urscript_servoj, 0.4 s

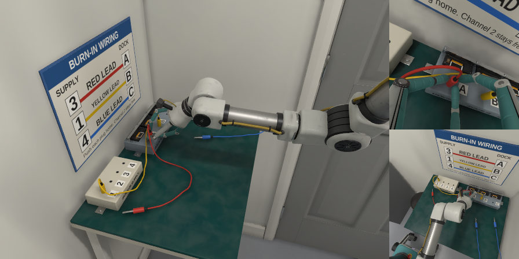R joints 10 23 -8 87 12 -51 107, 681 -418 56, 70 -9 -71, -12 -99 0, 17, tips 0 -18 200, 13 7 199, -8 7 198. Torso joints 505. Base. Camera 319 288 669, 22 -76 -60, -96 -28 0
servoj([0.1813, 0.4038, -0.1338, 1.5230, 0.2091, -0.8948, 1.8629])
rq_move(231)
set_thumb([0.000, -0.018, 0.200])
set_index([0.013, 0.007, 0.199])
set_middle([-0.008, 0.007, 0.198])
set_torso([0.505])
set_base([0.000, 0.000, 0.0000])

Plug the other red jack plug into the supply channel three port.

servoj([0.0836, 0.4412, -0.0990, 1.7385, 0.2093, -1.0114, 1.9024])
rq_move(203)
set_thumb([0.000, -0.022, 0.200])
set_index([0.019, 0.011, 0.200])
set_middle([-0.025, 0.012, 0.201])
set_base([0.000, 0.000, -0.0001])
